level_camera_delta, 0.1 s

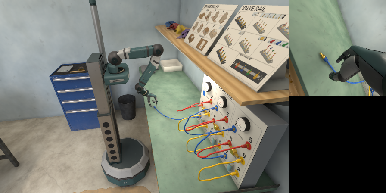R 35 851 1243, 14 95 -28, 90 0 44, 26, tips 15 18 124, 15 76 125, 6 44 74. Base. Camera 909, -3 52 86, 100 6 0

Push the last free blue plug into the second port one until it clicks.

R503502503500499500495t500506500i500495500m500500500 B500500500
